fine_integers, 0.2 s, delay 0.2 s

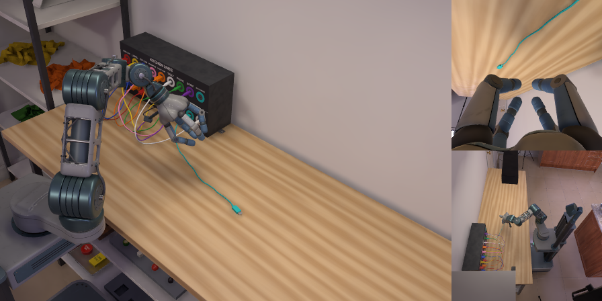R 540 -165 176, 33 -60 -73, 87 -11 48, 36, tips 0 -27 158, 27 0 158, 0 27 158, -28 0 158. Base. Camera -324 -940 1026, 63 48 -62, 64 -77 5
53995,-16468,17642,19087,14442,-1302,3575,0,-2738,15782,2721,0,15757,0,2737,15778,-2752,0,15782,0,0,0

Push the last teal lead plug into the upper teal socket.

52792,-23952,14983,21189,11456,-2713,3577,0,-2744,15779,2691,0,15770,0,2714,15767,-2763,0,15778,4,0,2
